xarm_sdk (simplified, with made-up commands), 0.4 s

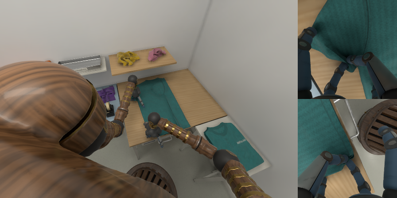R 382 206 794, 0 0 -100, -95 31 0, 0, tips 0 -10 174, 116 0 177, 0 8 173, -116 0 177. L 583 571 795, 1 9 -100, 99 -13 0, 0, tips 0 11 174, 115 0 177, 0 -9 173, -138 -2 165. Base. Head 35 52. Camera 96 46 1698, 50 35 -79, 57 -82 0
right.set_servo_cartesian([381.6, 206.3, 794.0, 179.9, 0.2, -108.0])
right.set_gripper_position(0)
right.move_thumb(0.0, -10.2, 174.0)
right.move_index(115.7, 0.0, 176.6)
right.move_middle(-0.2, 8.3, 172.9)
right.move_ring(-115.7, 0.1, 177.1)
left.set_servo_cartesian([583.0, 570.8, 795.3, -180.0, -5.0, 82.6])
left.set_gripper_position(0)
left.move_thumb(0.0, 10.7, 174.4)
left.move_index(115.2, 0.0, 177.0)
left.move_middle(0.3, -8.9, 173.2)
left.move_ring(-137.8, -1.9, 164.6)
base.move(0.0, 0.0, 0.0)
head.move(34.9, 52.1)

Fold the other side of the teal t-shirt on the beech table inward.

right.set_servo_cartesian([381.7, 205.3, 798.4, 179.8, 0.0, -108.0])
right.move_thumb(0.0, 6.8, 162.0)
right.move_middle(-0.1, -16.9, 153.7)
right.move_ring(-115.1, 0.0, 177.4)
left.set_servo_cartesian([585.1, 568.7, 805.7, -180.5, -9.4, 82.0])
left.move_thumb(0.0, -7.3, 161.5)
left.move_index(116.2, 0.0, 176.8)
left.move_middle(0.2, 16.8, 153.6)
left.move_ring(-128.7, 0.1, 170.8)
base.move(0.0, 0.1, 0.0)
